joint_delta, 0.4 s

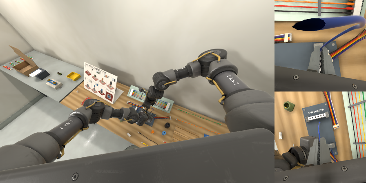R joints 83 25 -116 113 -50 -24 115, 450 -113 197, 15 23 -96, 83 -56 -1, 2. L joints 52 -6 -118 73 -9 -42 93, 428 -168 54, 42 -48 -77, -75 -66 0, 5. Torso joints 922. Base. Camera 125 -12 829, 59 -8 -81, -14 -99 0

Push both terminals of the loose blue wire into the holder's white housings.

R499499500500500498501498 L503502505507495496502510 B500500500
